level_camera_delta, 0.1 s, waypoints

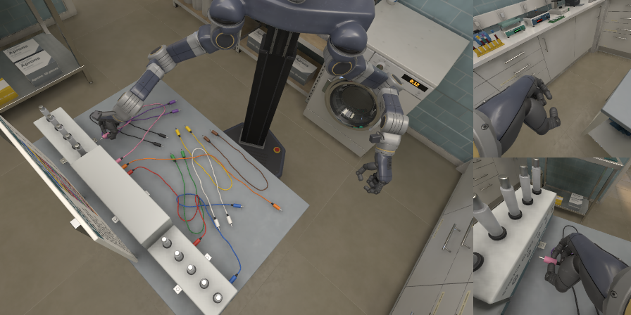R -418 934 569, -19 90 -39, -73 14 67, 2, tips 17 34 106, 18 57 108, 7 45 63, -10 43 56, -22 42 50. L 537 851 369, -39 91 -16, -38 0 92, 9, tips 17 -30 106, 18 -65 108, 7 -43 74, -10 -40 66, -21 -39 60. Base. Camera 982, 9 88 47, 100 -10 0

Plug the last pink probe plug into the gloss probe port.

R500502500500500500498t501506497i501494497m500500500r500500500l500500500 L501500500500500500501t499500500i500500500m500500500r500500500l500501499 B500500500
